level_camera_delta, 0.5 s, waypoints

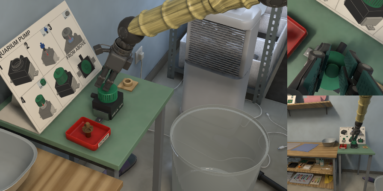R -118 983 1288, -40 91 7, 16 0 99, 25. Camera 1109, 1 63 78, 100 -1 0

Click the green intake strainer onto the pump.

R500500500500500500521
